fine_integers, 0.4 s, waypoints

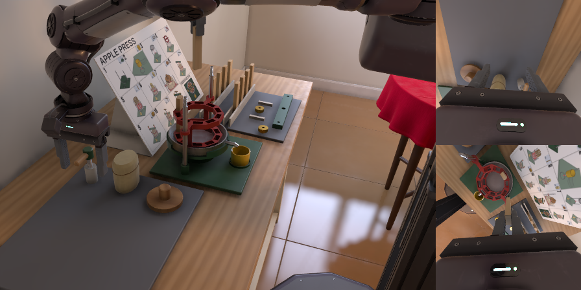R 539 -94 340, -1 0 -100, 91 -40 0, 11. L 602 301 153, 0 0 -100, 99 17 0, 74. Base. Camera 99 827 663, 31 -78 -55, -92 -40 5
53883,-9376,33974,26318,17145,-119,1116,60166,30096,15308,20264,23971,23,7359,0,0,0

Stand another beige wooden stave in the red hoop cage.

54910,-5979,27631,27109,15821,-3,838,60176,30120,15296,20270,23975,28,7359,3,3,2
